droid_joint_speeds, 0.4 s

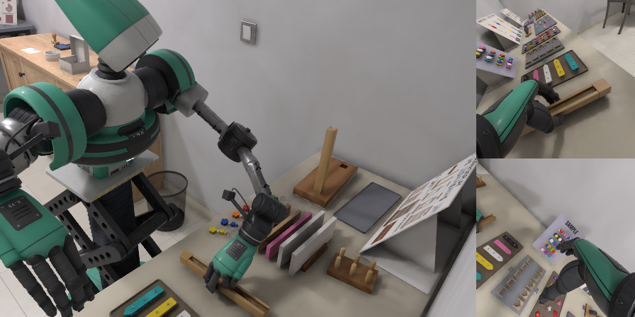R joints 10 75 39 115 80 -98 15, 415 -435 316, 0 0 -100, 100 0 0, 96, tips 15 -12 123, 21 106 124, 4 106 125, -13 107 122, -28 104 102. L joints 68 6 -64 65 88 -76 -46, 478 -108 31, -19 1 -98, 11 99 -1, 21, tips 15 -28 124, 24 -63 125, 6 -64 125, -10 -40 59, -21 -40 53. Torso joints 228. Base. Camera 793 -609 738, -42 74 -52, 85 53 6

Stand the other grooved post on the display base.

[0.00, 0.00, 0.00, 0.00, 0.00, 0.00, 0.00, 0.00, 0.000, 0.000, 0.000, 0.000, 0.000, 0.000, 0.000, 0.000, 0.000, 0.000, 0.000, 0.000, 0.000, 0.000, 0.000, 0.04, 0.01, 0.00, 0.04, 0.03, -0.03, 0.05, 0.94, 0.002, -0.017, -0.010, -0.002, 0.008, -0.003, -0.002, 0.008, -0.004, 0.000, -0.002, -0.004, -0.001, -0.003, -0.004, 0.000, 0.000, 0.000, 0.000]
